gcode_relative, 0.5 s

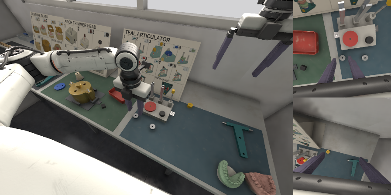R 600 -161 226, 0 0 -100, 0 -100 0, 128. L 391 178 57, 0 0 -100, -11 -99 0, 44. Base. Camera 143 28 468, 62 24 -75, 36 -93 0

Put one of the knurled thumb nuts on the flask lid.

T2 G91 G1 X-1.6 Y-1.0 Z-13.9
